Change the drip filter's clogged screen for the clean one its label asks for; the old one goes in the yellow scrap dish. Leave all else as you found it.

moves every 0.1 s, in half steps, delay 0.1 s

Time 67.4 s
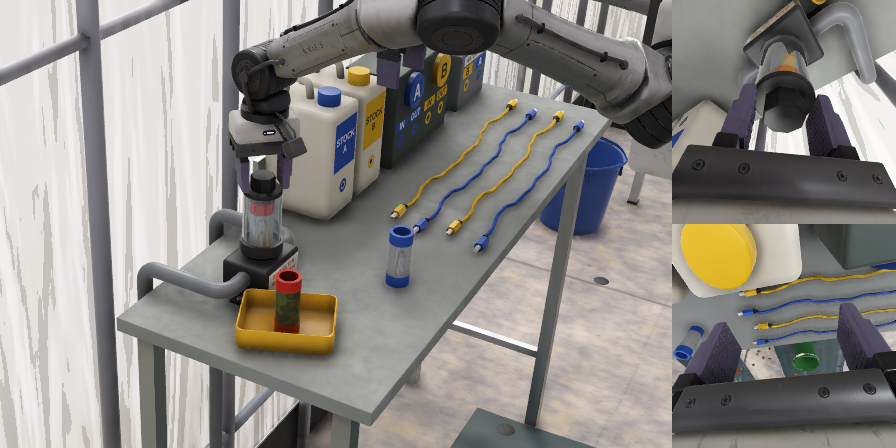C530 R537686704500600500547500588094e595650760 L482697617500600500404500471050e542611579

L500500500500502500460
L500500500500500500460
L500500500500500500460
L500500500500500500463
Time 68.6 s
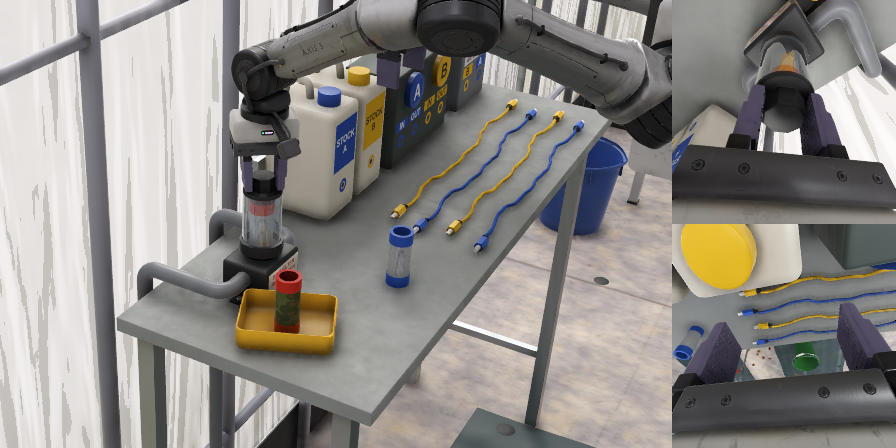C530 R537686704500600500547500588094e595650760 L482697617500600500400500501037e542613577

L500500500500608500500
L500500500502614500500
L502500500502616500500
L502500500500618500500
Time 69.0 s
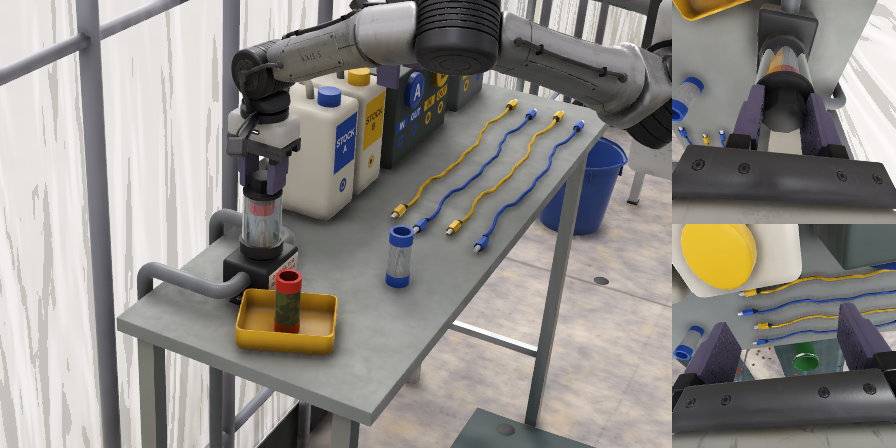C530 R536686704500600500547500588094e595650760 L482697617500600500432500574037e542618572

L502500500500616500500
L502500500500616500500
L502500500500616500500
L502500500500616500500
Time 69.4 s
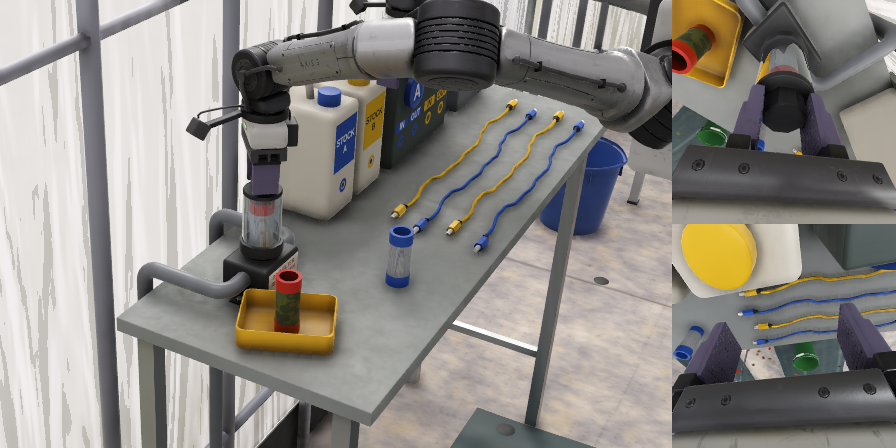C530 R536686704500600500547500588094e595650760 L482697617500600500499500600037e541622569

L502500500500616500500
L502500500500616500500
L502500498500616500500
L502500498500616500500e500504498
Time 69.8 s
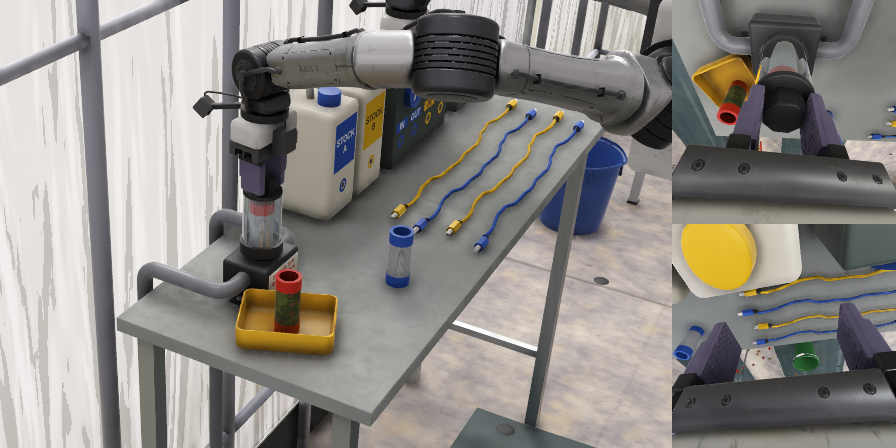C530 R536686704500600500547500588094e595650760 L482697618500600500573500568037e541625567

L502500498500616500500
L502500498500616500500
L502500498498616500500e500496502
L502500498498618500500e499490506
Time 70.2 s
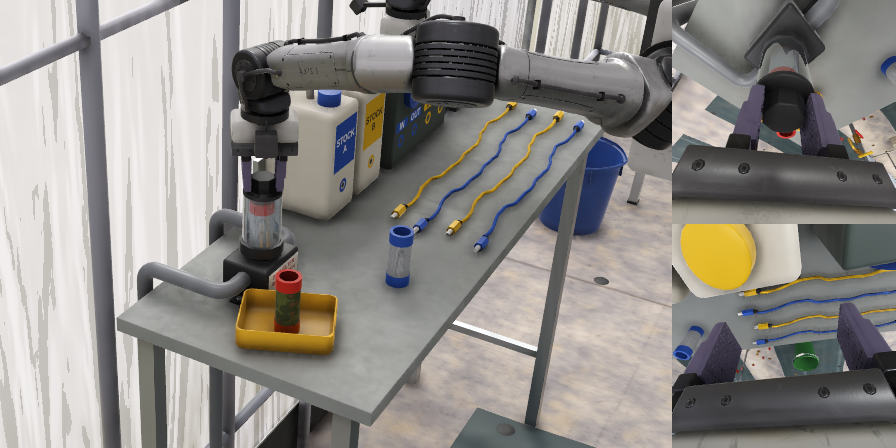C530 R536686704500600500547500588094e595651760 L482697618500600500598500481037e541626567

L502500498500618500500
L500500498500616500500
L500500498500616500500e500496502
L500500498500616500500
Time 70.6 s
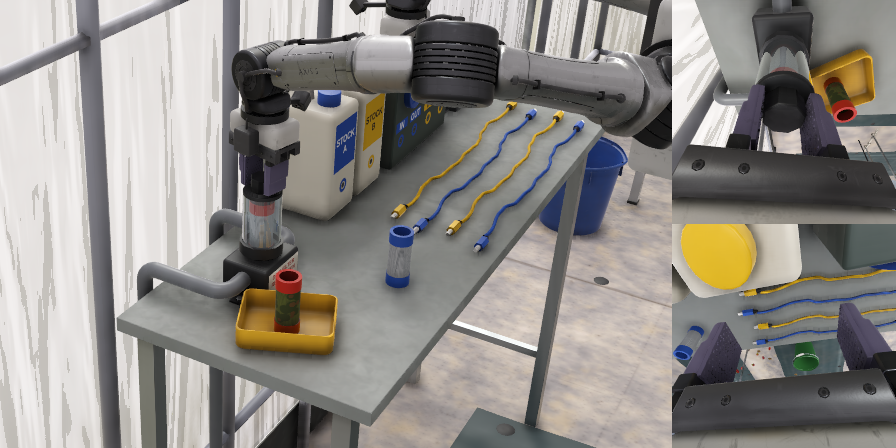C530 R537686704500600500547500588094e595650760 L482698618500600500552500414037e541626567

L500500498500616500500e500500500
L500500498500616500500e502494502
L500500498500614500500
L500500498500604500500
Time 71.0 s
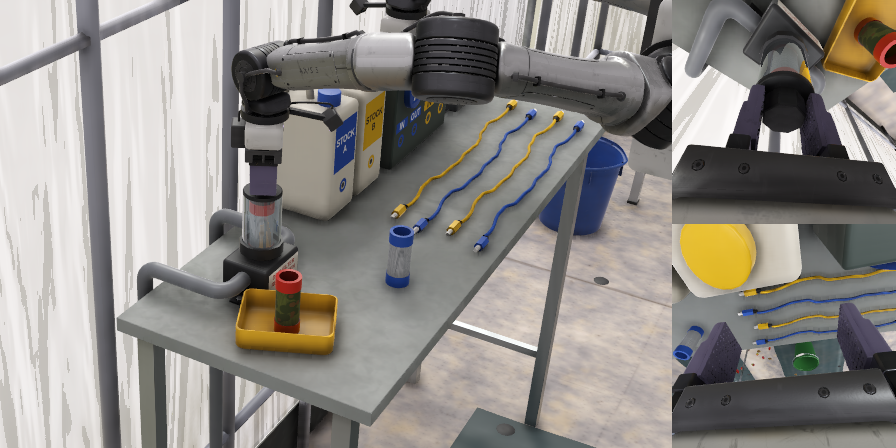C530 R537686704500600500547500588094e595651760 L482698617500600500473500404037e541625568

L500500500500584500514
L500500500500550500500
hold
hold
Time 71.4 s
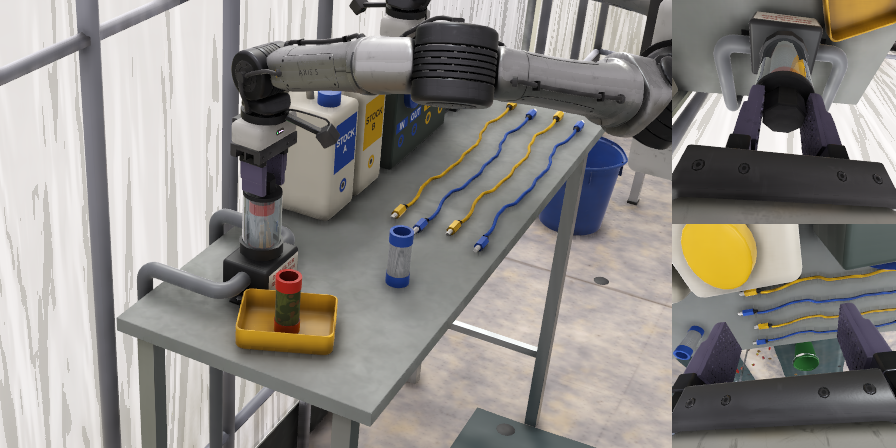C530 R537686704500600500547500588094e595650760 L482698617500600500445500416047e541627567

hold
hold
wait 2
L500500500500474500500
L500500500500444500500
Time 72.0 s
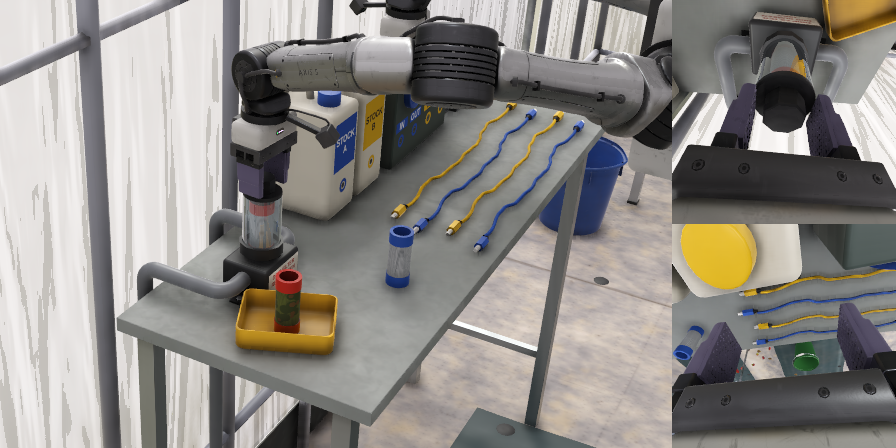C530 R537686704500600500547500588094e595650760 L482698617500600500447500415051e541627567

L500500500500414502500
L500500500500394502500
L500500500500384500500
L500500500500384500500
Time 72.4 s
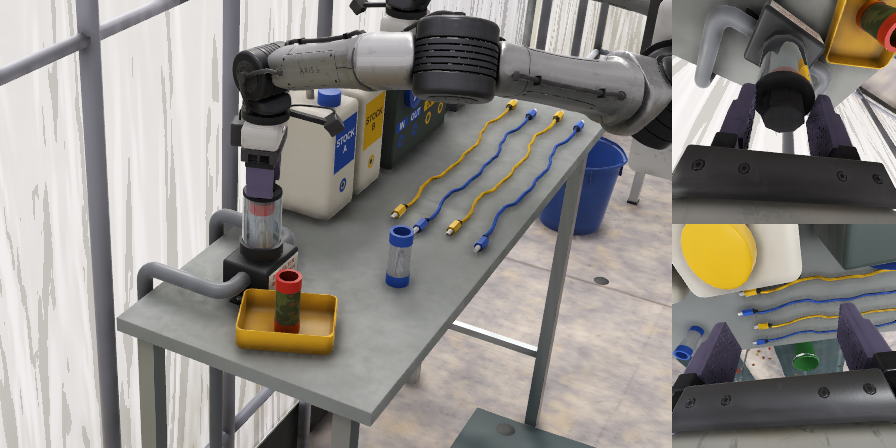C530 R537686704500600500547500588094e595650760 L482698617500600500509500400051e541624568

L500498500500384500500
L500500500500384500500
L500500500500384500500
L500500500500384500500e501476520
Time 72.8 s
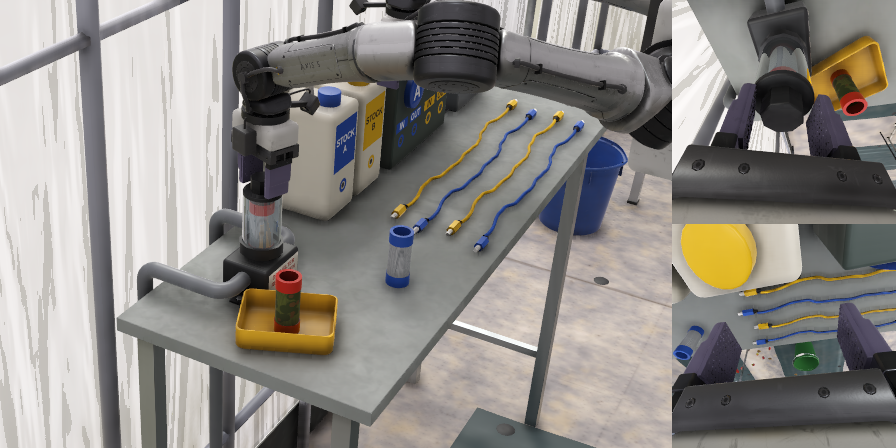C530 R537686704500600500547500588094e595650760 L482698617500600500585500448051e541620571

L500500500500384500500
L500498500500384500500
L500500500500384500500
L500500500500384500500e501474526
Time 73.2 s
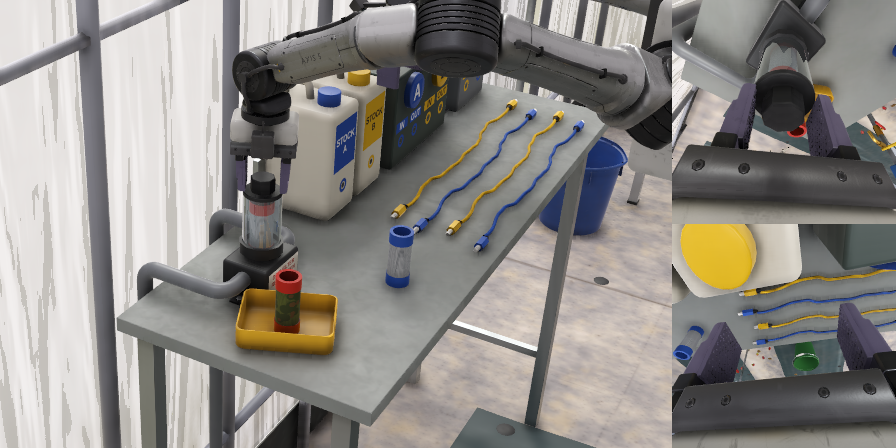C530 R537686704500600500547500588094e595651760 L482698617500600500596500528051e542616575

L500500500500384500500
L500500500500384500500e500486514
L500500500500384500500
L500500500500384500500e500498502
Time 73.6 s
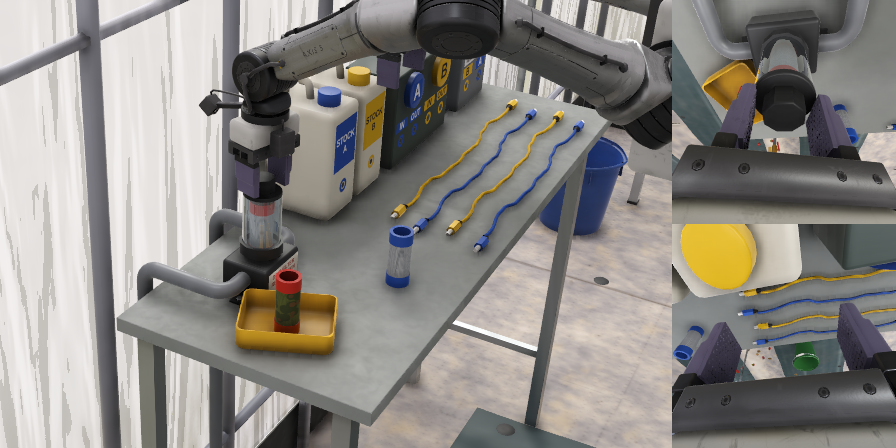C530 R536686704500600500547500588094e595650760 L482698617500600500544500590051e542612579

L500500500500384500500e500502498
L500500500500384500500e499504496
L500500500500382500500e500502498
L500500500500384500500e501502496
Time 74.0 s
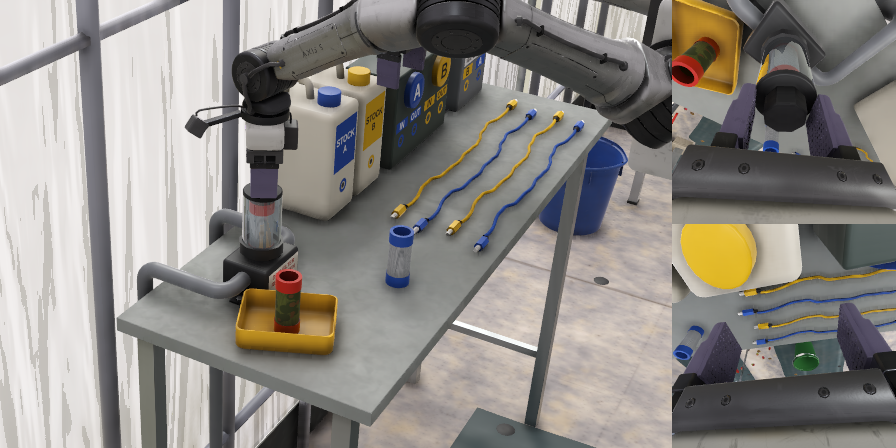C530 R536686704500600500547500588094e595650760 L482698617500600500463500593051e542612578

L500500500500384500500e502498500
L500500500500384502500e500500500
L500500500500382502500e500498502
L500500500500386500500e500500500
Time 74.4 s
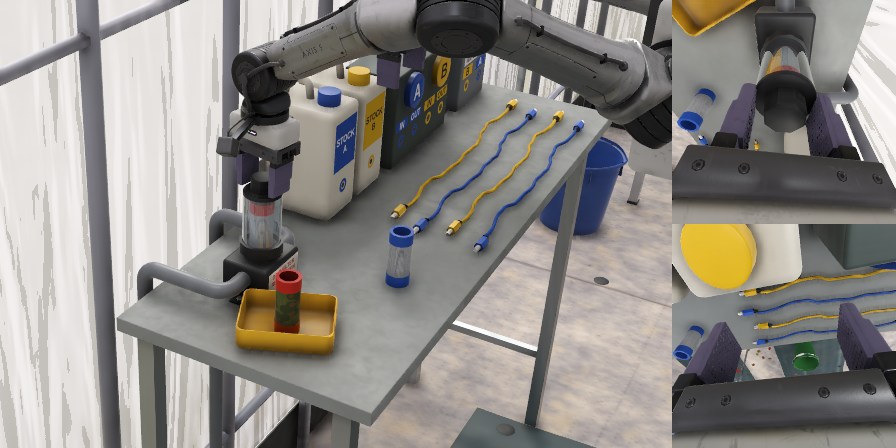C530 R537686704500600500547500588094e595651760 L482698617500600500406500535051e542612578

L500498500500402500500
L500500500500424500500e499504496
L500500500500458500500
L500502500500484500500
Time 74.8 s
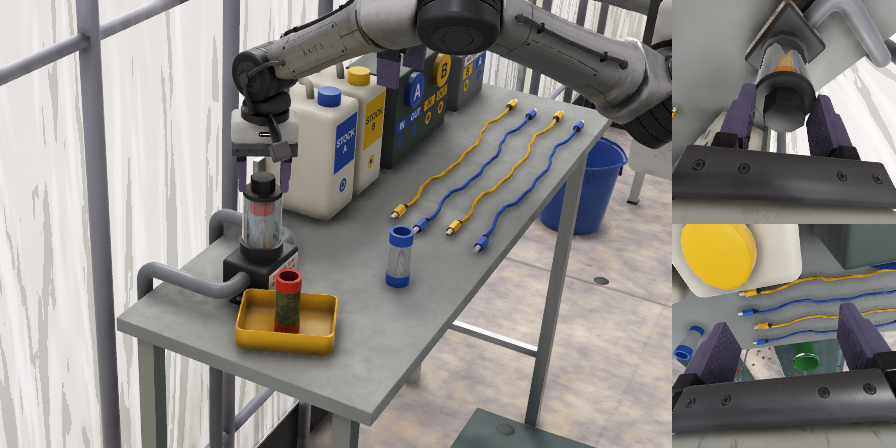C530 R536686704500600500547500588094e595651760 L482698617500600500402500482051e542612578

hold
L500500500500500500460
L500500500500502500460
L500500500500502500460
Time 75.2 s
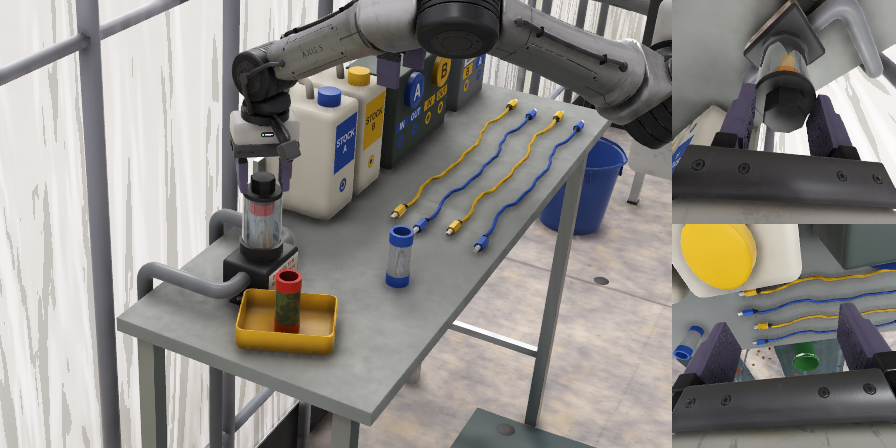C530 R536686704500600500547500588094e595650760 L482698617500600500402500479051e542612578

hold
L500500500500500500460
L500500500500500500460
hold
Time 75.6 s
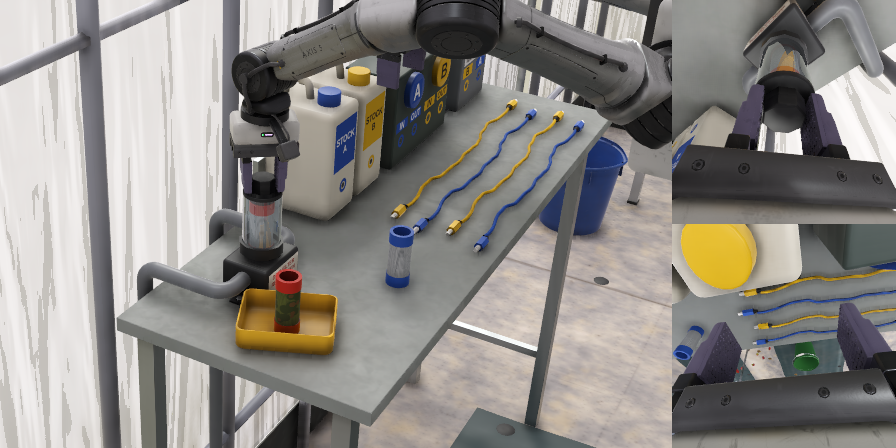C530 R536686704500600500547500588094e595650760 L482698617500600500402500480037e542612578

hold
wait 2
L500500500500526500500
L500500500500556500500
L500500500500586500500
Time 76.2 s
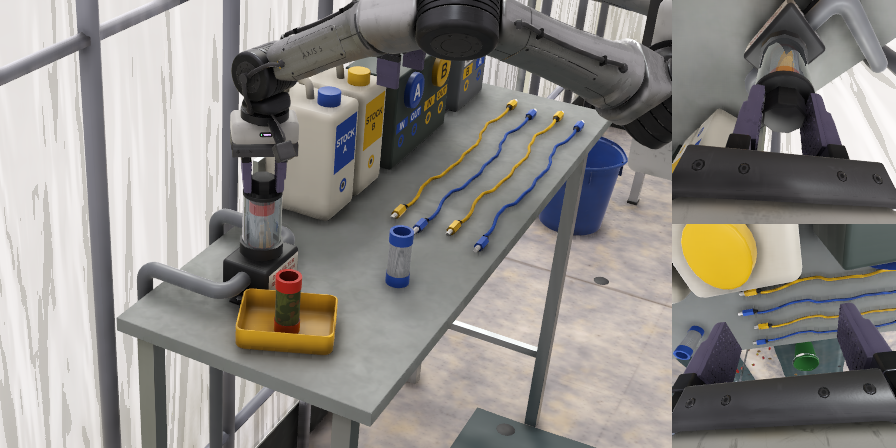C530 R537686704500600500547500588094e595650760 L482698617500600500400500499037e542614577

L500500500500604500500
L502500500500614500500
L502500500500618500500
L502500500500618498500
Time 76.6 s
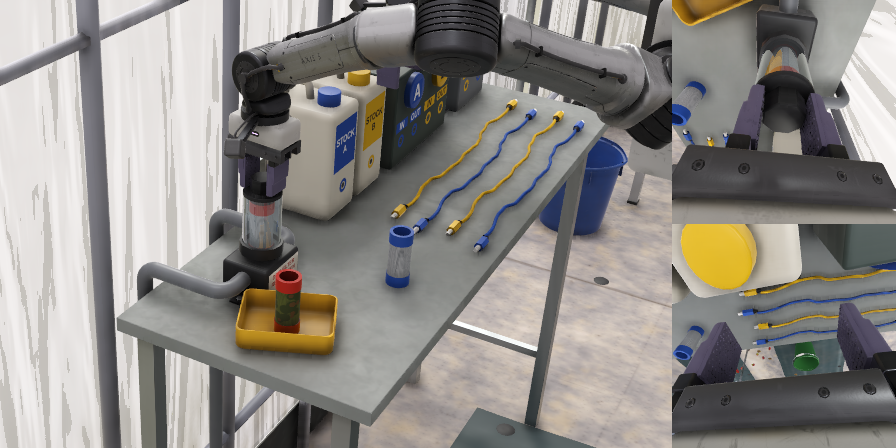C530 R536686704500600500547500588094e595650760 L482698617499600500428500570037e541618572

L502500500500616498500
L502500500500616498500
L502500500500616498500
L502500500500616498500
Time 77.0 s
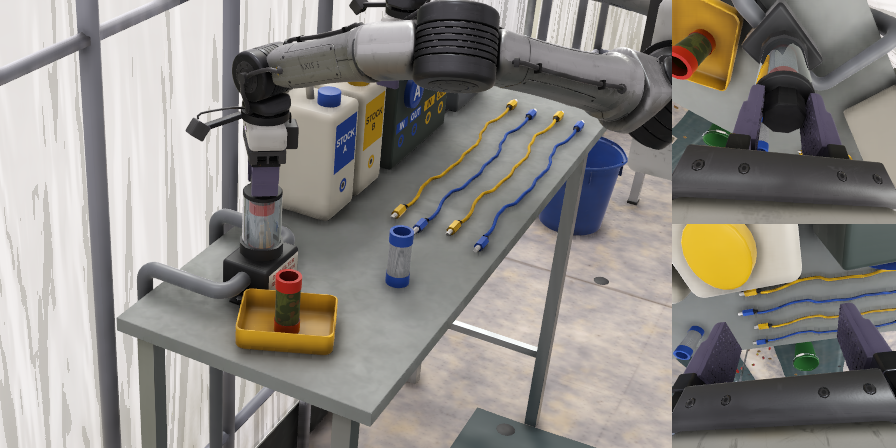C530 R536686704500600500547500588094e595650760 L482698617499600500513500599037e541623569

L502500500500616498500
L502500500500616498500
L502500500500616500500
L502500498500616500500e498498502
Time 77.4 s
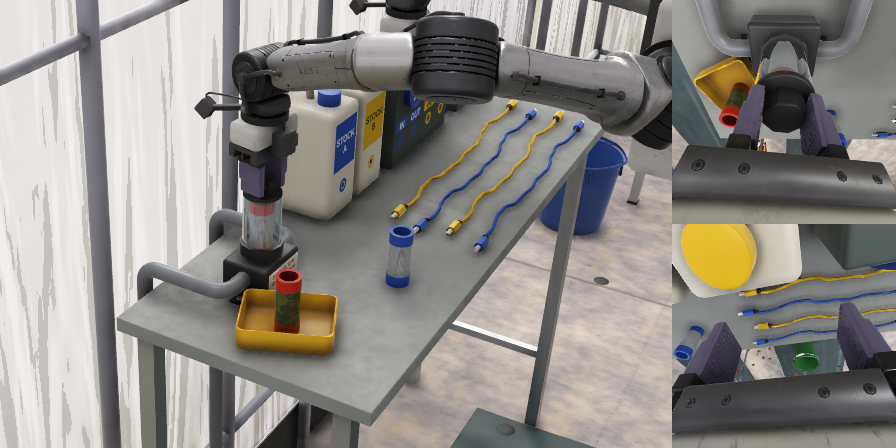C530 R536686704500600500547500588094e595650760 L482698617500600501582500557037e541626567

L502500498498618500500
L502500498498618500500
L502500498498616500500e500496502
L500500498498616500500
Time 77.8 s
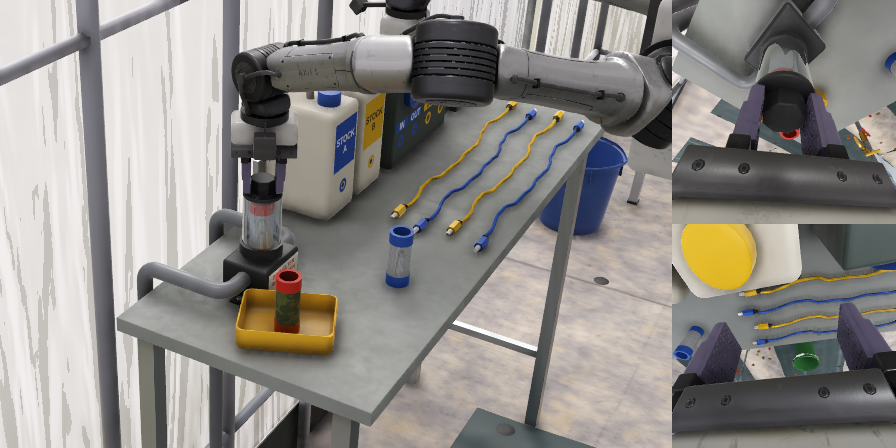C530 R536686704500600500547500588094e595650760 L482698617500600500597500477037e541626567

L500500498500616500500
L500500498500616500500e500498502
L500500498500616500500
L500500498500616500500e502498500
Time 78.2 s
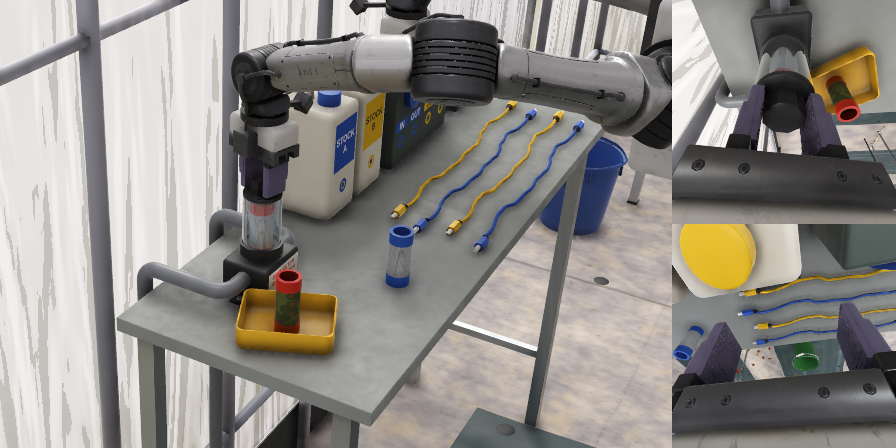C530 R537686704500600500547500588094e595651760 L482698617500600500557500418037e541626568

L500500498500616500500e500496502
L500500498500616502500
L500500500500614502500
L500500500500598500500
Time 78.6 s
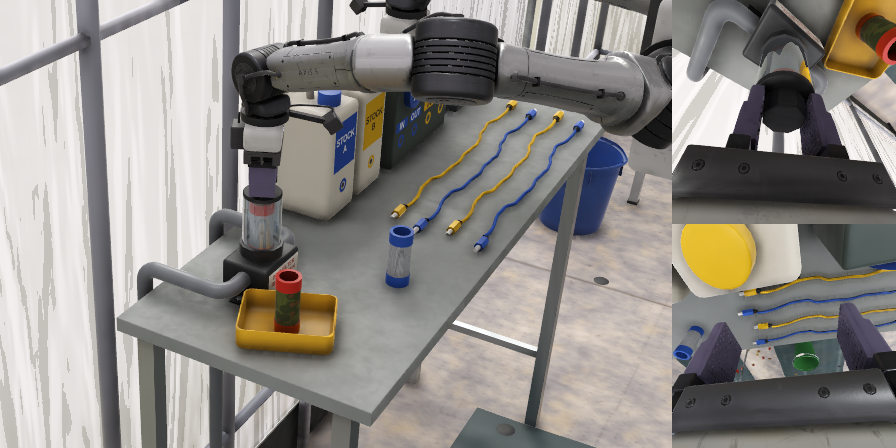C530 R536686704500600500547500588094e595650760 L482698617500600500479500402037e541626567

L500500500500576500513
L500500500500544500500
hold
hold
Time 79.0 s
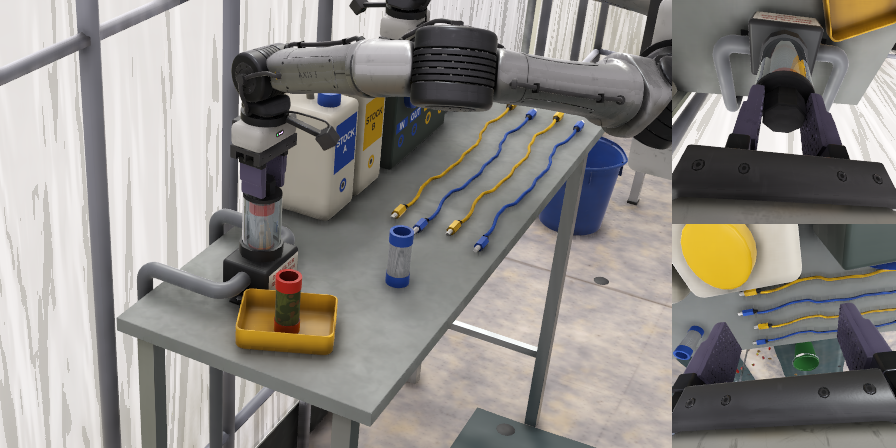C530 R536686704500600500547500588094e595650760 L482698617500600500445500416046e541628567

hold
hold
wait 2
L500498500500470500500
L500500500500438500500
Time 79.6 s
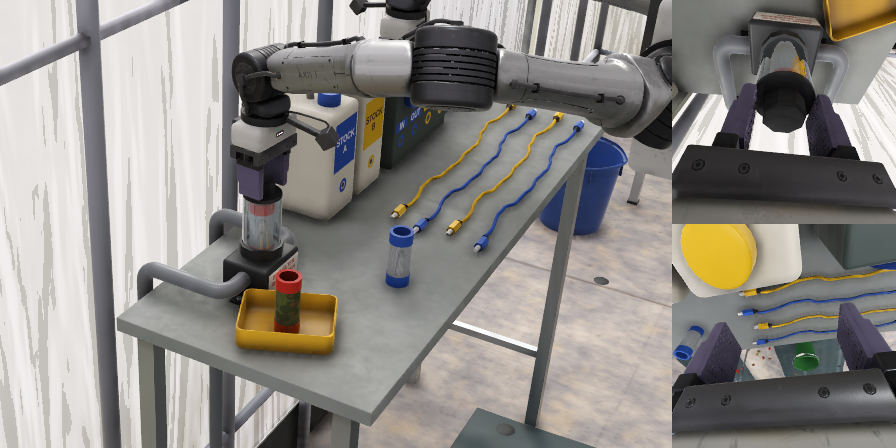C530 R537686704500600500547500588094e595650760 L482698617500600500451500413050e541627567

L500500500500408500500
L500500498500394500500
L500498500500386500500
L500500500500384500500
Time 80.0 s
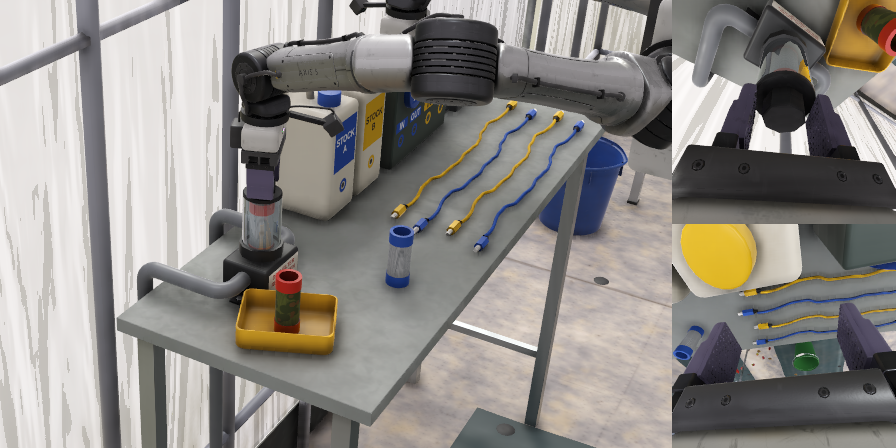C530 R537686704500600500547500588094e595650760 L482698617500600500511500401050e541625568

L500500500500382500500
L500500500500382500500
L500500500500384500500e502476516
L500500500500384500500
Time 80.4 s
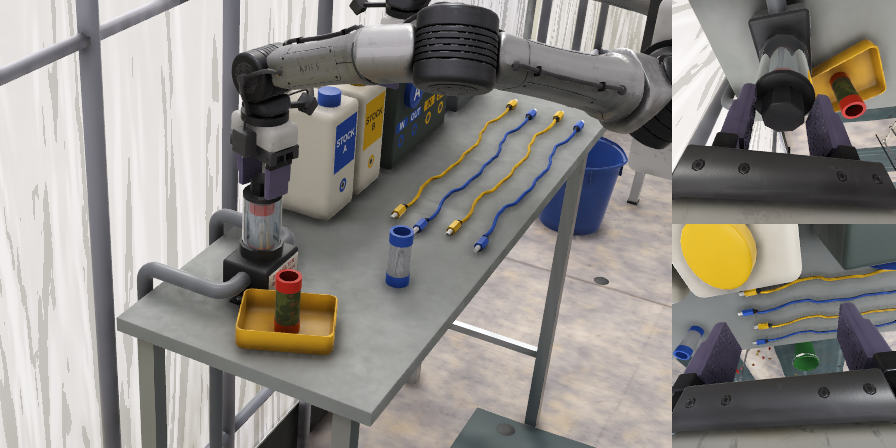C530 R537686704500600500547500588094e595650760 L482698617500600500581500442050e541621571

L500498500500384500500
L500500500500384500500
L500500500500384500500
L500500500500384500500e501474526
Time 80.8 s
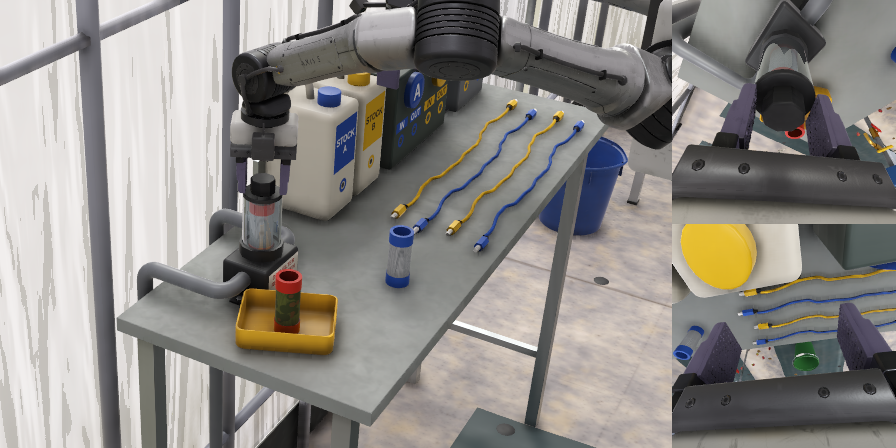C530 R537686704500600500547500588094e595650760 L482698617500600500598500521050e541616574

L500500500500384500500
L500500500500384500500
L500500500500384498500e500490512
L500500500500384500500e500500500
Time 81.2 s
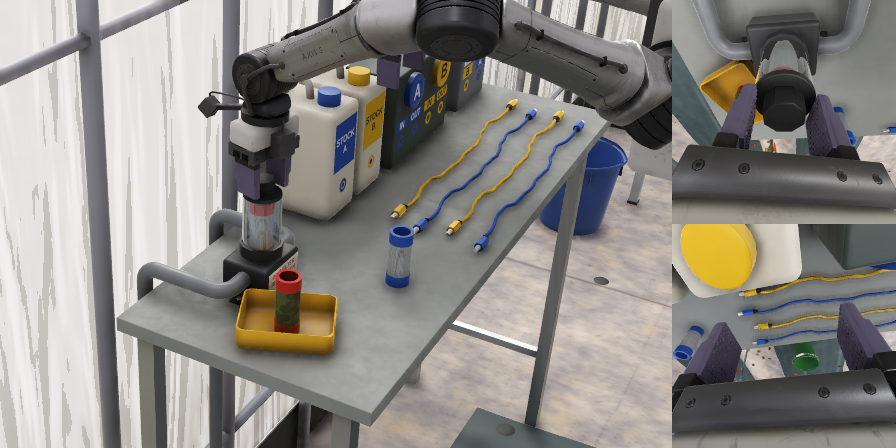C530 R537686704500600500547500588094e595650760 L482698617500600500541500591050e542612579

L500500500500384500500e500500498
L500500500500384500500e500500500
L500500500500384500500e500500500
L500502500500386500500e500500500
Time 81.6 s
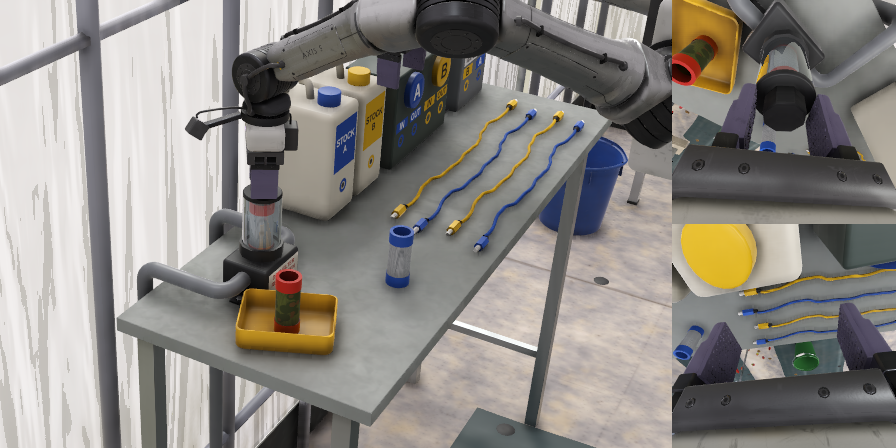C530 R536686704500600500547500588094e595651760 L482698617500600500460500592050e542612579

L500500500500400500500e501504494
L500500500500420500500
L500500500500452500500
hold
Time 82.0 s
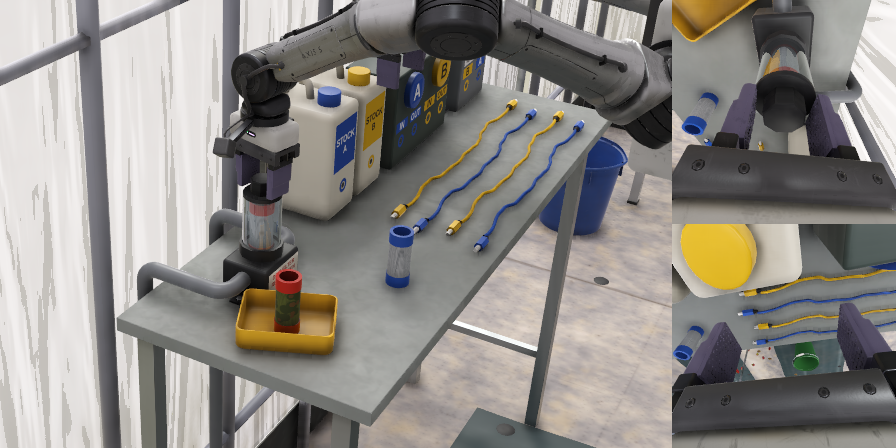C530 R537686704500600500547500588094e595651760 L482698617500600500418500557050e542612579

L500500500
L500500498500500500460
L500500498500500500460
L500500500500500500460
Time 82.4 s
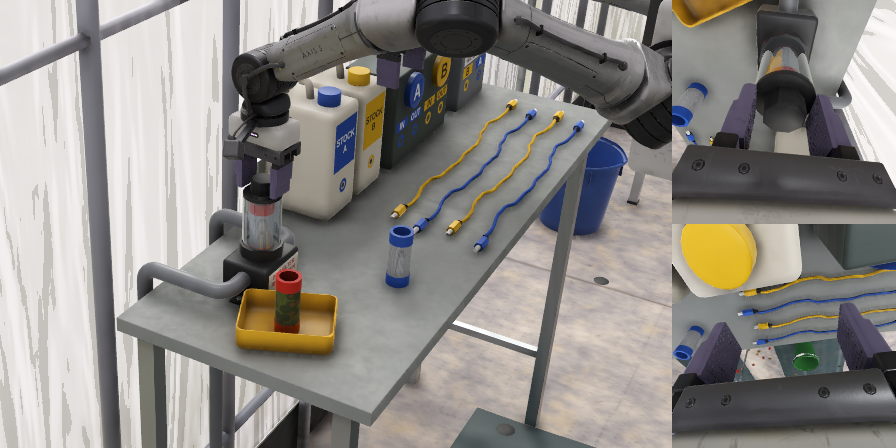C530 R537686704500600500547500588094e595651760 L482698617500600500416500554050e542612579

hold
L500500500500500500460
L502500500500500500490
L502500500500500500490
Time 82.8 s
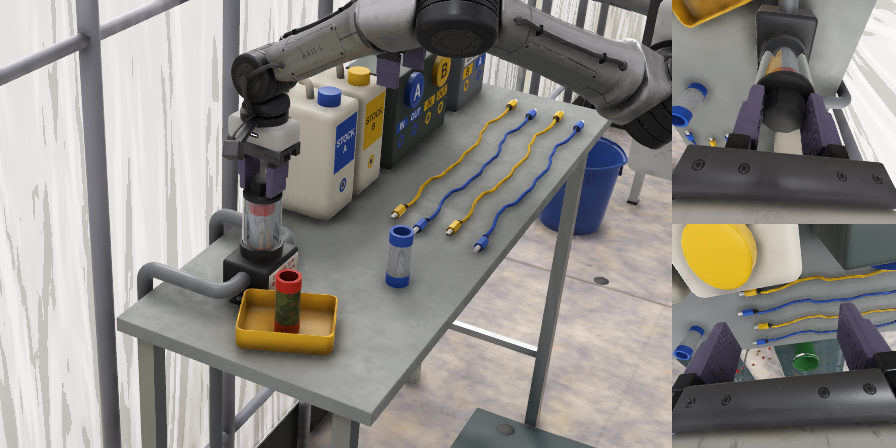C530 R536686704500600500547500588094e595651760 L482698617500600500416500554037e542612579

L502500500500500500490
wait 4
L502500500500530500500
L502500500500562500500
L502500500500590500500
L502500500500606500500
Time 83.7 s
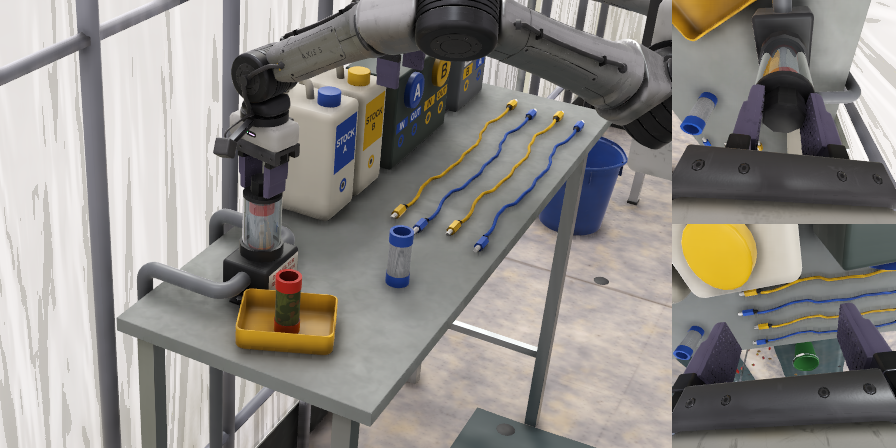C530 R536686704500600500547500588094e595651760 L482698617500600500441500581037e541615576

L502500500500616500500
L502500500500618500500
L502500500500620500500
L502500500500618498500
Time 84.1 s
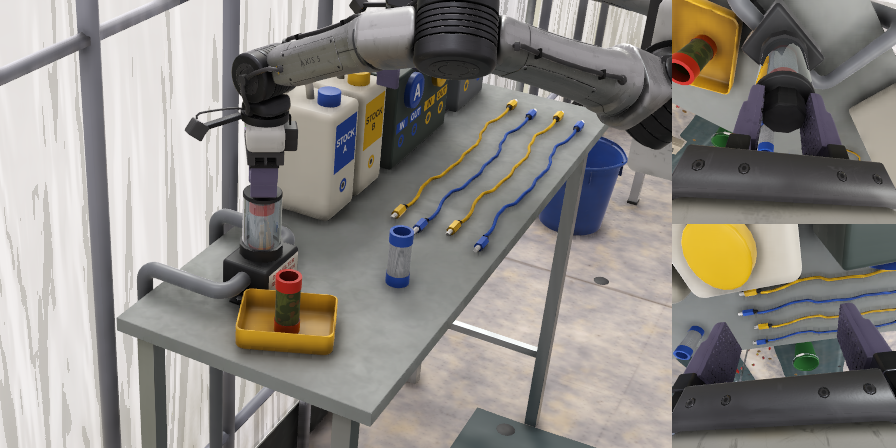C530 R536686704500600500547500588094e595650760 L482699617500600500520500598037e541620572

L502500500500618498500
L502500498500618500500
L502500498500618500500
L502500498500618500500
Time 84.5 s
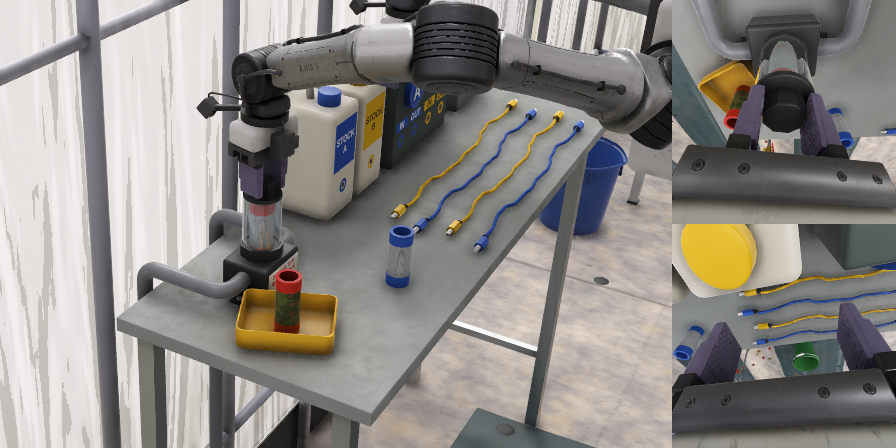C530 R536686704500600500547500588094e595650760 L482699618500600500580500560037e541624569

L502500498500618500500
L502500498500618500500
L502500498500618500500e500496502
L500500498500614500500
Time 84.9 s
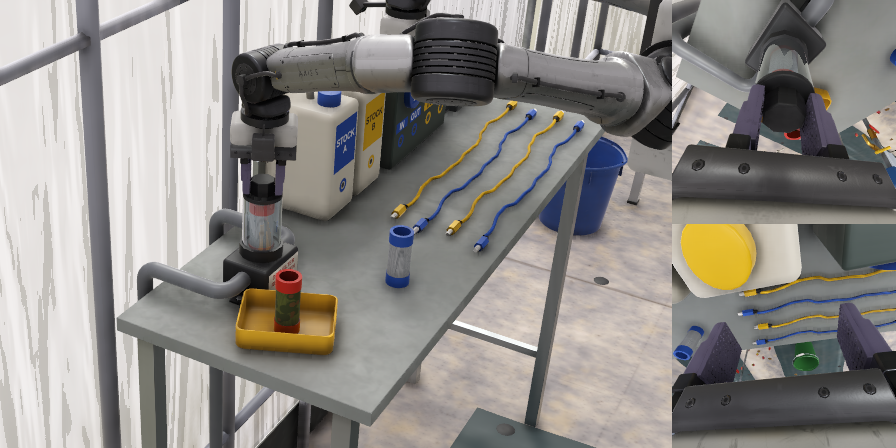C530 R536686704500600500547500588094e595651760 L482699618500600500596500471037e541626568

L500500498500600500500
L500500498500584500500e500500500
L500500498500570500500e501488506
L500500498500562500500
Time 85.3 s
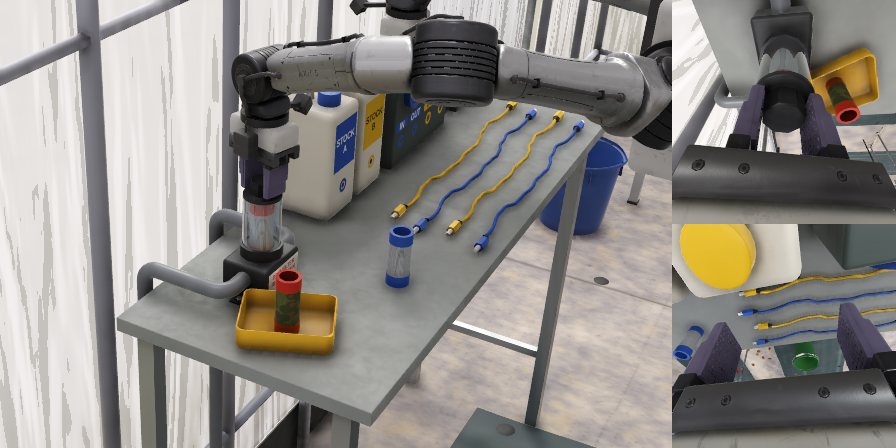C530 R537686704500600500547500588094e595650760 L482699617500600500560500420037e541625568

L500500498500560500500
L500500498500556500500
L500500498500536500500
hold
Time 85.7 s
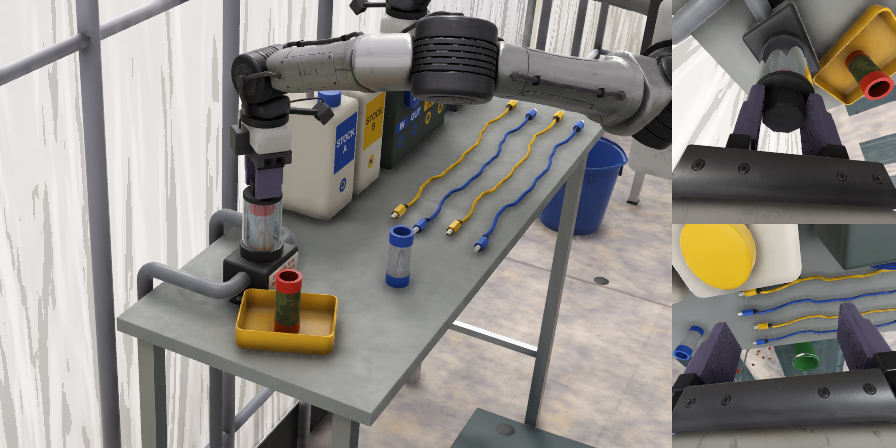C530 R536686704500600500547500588094e595650760 L482699617500600500529500404037e541626568

L500498500500506500500
hold
hold
L502498500500504502517
hold
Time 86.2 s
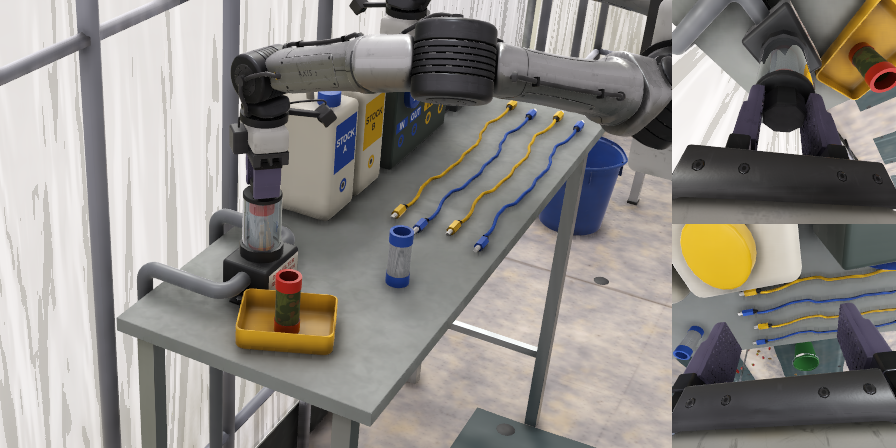C530 R536686704500600500547500588094e595650760 L482699617500600500528500404037e541626568

L502498500500504500500
hold
hold
hold
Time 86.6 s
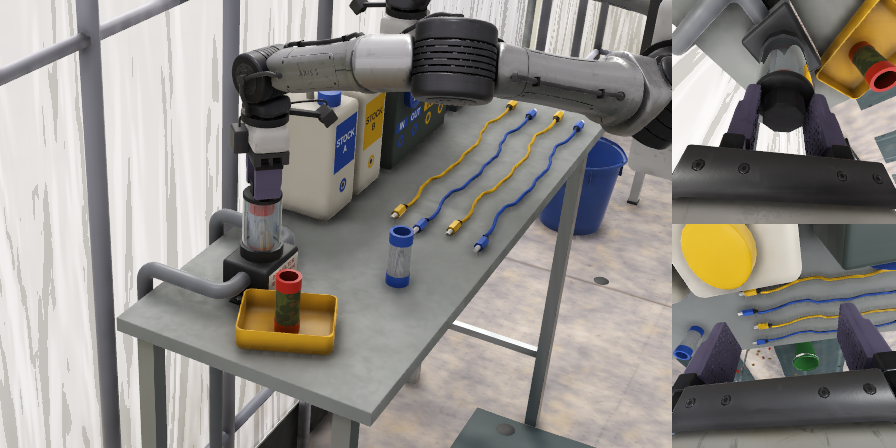C530 R537686704500600500547500588094e595650760 L482699617500600500527500404052e541626567

hold
hold
L500488500500490500540
L500472498500480500500
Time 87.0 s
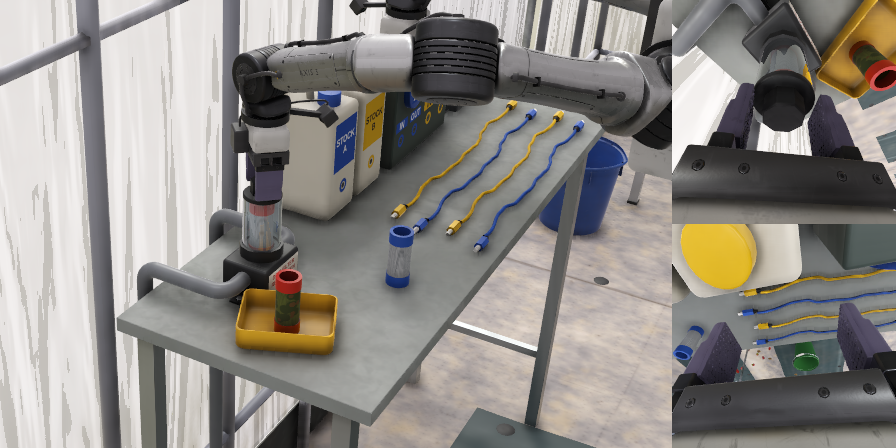C530 R537686704500600500547500588094e595650760 L482697617500600500531500405054e541625567

L507448495500470500500
L517434490500464500500
L540434479500460500500
L558444468500458500500
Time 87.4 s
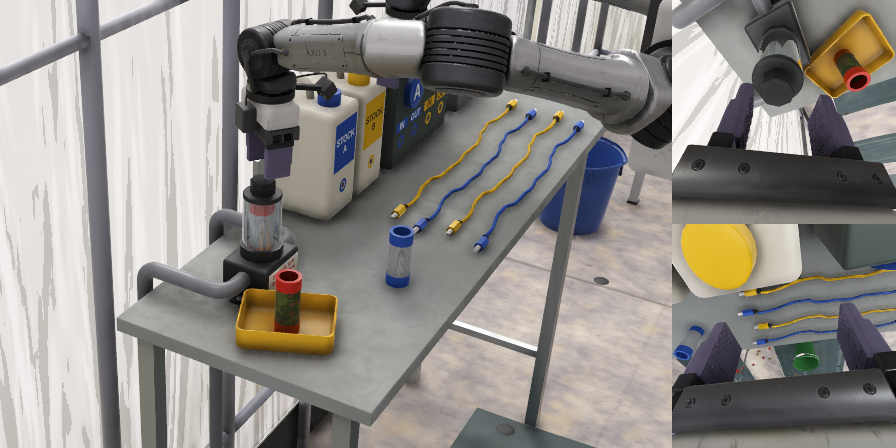C530 R536686704500600500547500588094e595650760 L488684614500600500555501416061e546620563

L572460462500458498500
L572474462500460498500
L557488470498466498500
L538496481500474500500
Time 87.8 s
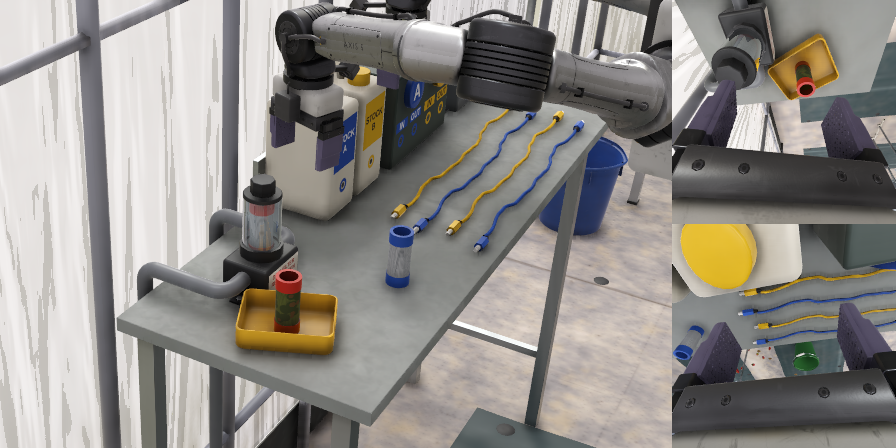C530 R537686704500600500547500588094e595650760 L500679608500600500575500434094e555621550

L519500491500486500500
hold
hold
hold
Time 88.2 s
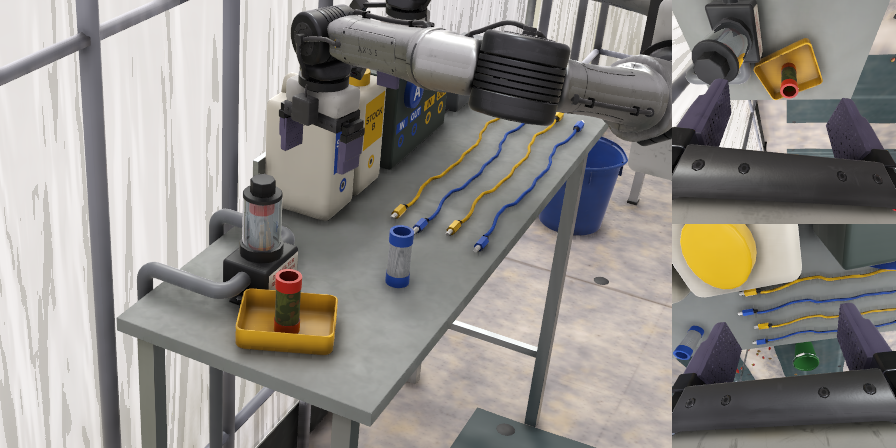C530 R536686704500600500547500588094e595650760 L502680607500600500577500437094e557622548

hold
hold
hold
hold
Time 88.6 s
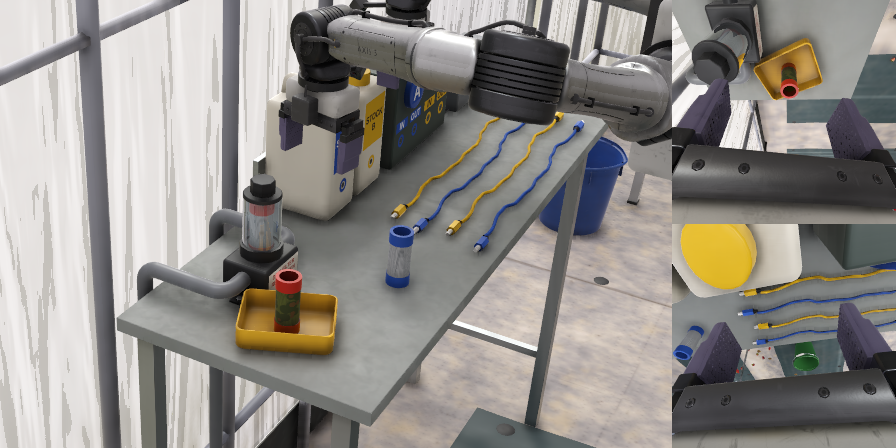C530 R537686704500600500547500588094e595650760 L502680607500600500577500437094e557621548

hold
hold
hold
hold
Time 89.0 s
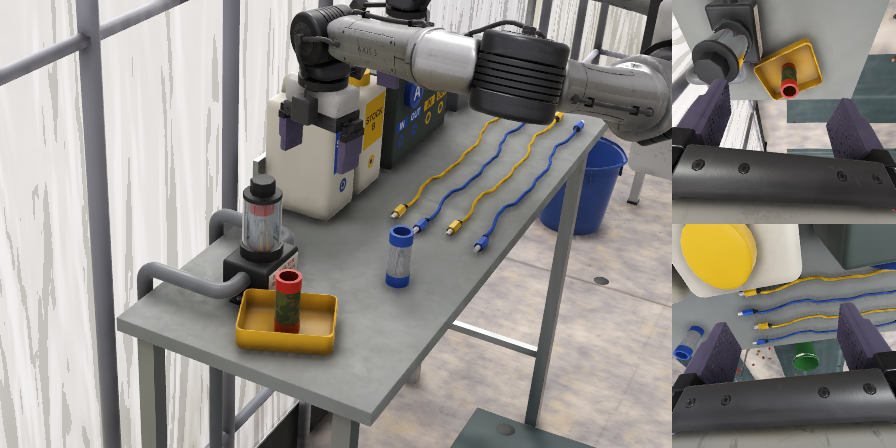C530 R537686704500600500547500588094e595650760 L502680607500600500577500437094e557621548

done
